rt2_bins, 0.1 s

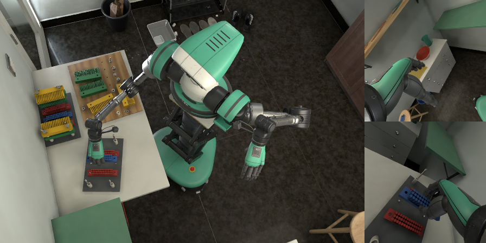R 536 -181 134, -1 1 -100, 72 70 0, 23, tips 15 28 124, 21 66 125, 4 66 125, -12 65 122, -27 64 110. L 198 401 482, 1 0 -100, -87 -50 -1, 96, tips 15 12 123, 21 -106 124, 4 -106 125, -13 -107 122, -28 -104 102. Base. Camera 727 388 1766, -35 -22 -91, -65 75 7

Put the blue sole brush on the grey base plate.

0 128 127 117 128 128 128 234 128 128 128 128 128 128 128 128 128 128 128 128 128 128 128 128 128 128 128 128 128 0 128 128 128 128 128 128 128 128 128 128 128 128 128 128 128 128 128 128
